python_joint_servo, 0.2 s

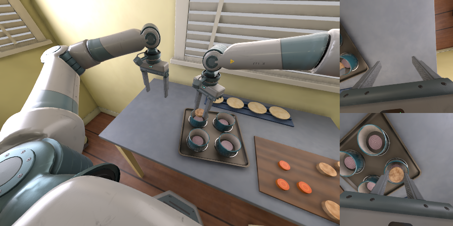R joints 109 5 -106 94 -71 75 -68, 551 78 88, 0 0 -100, 47 88 0, 48. L joints 94 57 -80 112 97 -101 56, 544 329 127, 0 0 -100, 0 100 0, 103. Torso joints 638. Base. Camera 127 38 502, 61 31 -73, 45 -89 0
right.servo_j([1.910, 0.087, -1.857, 1.636, -1.243, 1.307, -1.195])
right.gripper.move(0.048)
left.servo_j([1.647, 1.001, -1.402, 1.962, 1.694, -1.763, 0.977])
left.gripper.move(0.103)
torso.move(0.638)
base.move(0.000, 0.000, 0.000)

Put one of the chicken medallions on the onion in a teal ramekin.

right.servo_j([1.901, 0.087, -1.863, 1.638, -1.253, 1.300, -1.194])
right.gripper.move(0.047)
